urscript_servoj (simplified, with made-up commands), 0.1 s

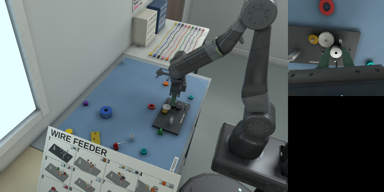R joints -1 26 109 0 45 -9, 425 -61 914, 0 0 -100, 18 -98 0, 28. Torso joints 440. Base. Camera 253 843 1688, 26 -72 -64, -92 -39 7
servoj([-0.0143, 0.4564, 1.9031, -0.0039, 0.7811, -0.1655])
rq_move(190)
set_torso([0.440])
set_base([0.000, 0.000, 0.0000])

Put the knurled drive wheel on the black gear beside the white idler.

servoj([-0.0119, 0.4692, 1.9070, -0.0041, 0.7644, -0.1678])
rq_move(214)
set_base([0.000, 0.000, -0.0005])
